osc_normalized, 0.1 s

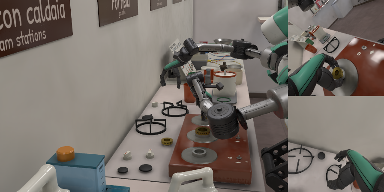R 597 -235 189, 0 1 -100, 91 -42 0, 71, tips 15 3 124, 24 90 125, 6 90 125, -10 41 66, -21 39 59. L 416 -100 89, 0 -1 -100, 26 97 -1, 36, tips 16 -20 124, 24 -70 125, 6 -71 125, -10 -43 56, -22 -42 51. Base. Camera 327 1400 644, 23 -93 -29, -97 -23 -3

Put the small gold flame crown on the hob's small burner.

[0.000, 0.000, 0.000, 0.000, 0.000, 0.000, -0.49, 0.000, 0.000, 0.000, 0.000, 0.000, 0.000, 0.000, 0.000, 0.000, 0.000, 0.000, 0.000, 0.000, 0.000, 0.000, 0.009, 0.006, 0.049, 0.000, 0.000, 0.000, 0.17, 0.000, 0.007, 0.000, 0.001, -0.007, 0.000, 0.000, -0.007, 0.000, 0.000, 0.000, 0.000, 0.000, 0.000, 0.000, 0.000, 0.000, 0.000]
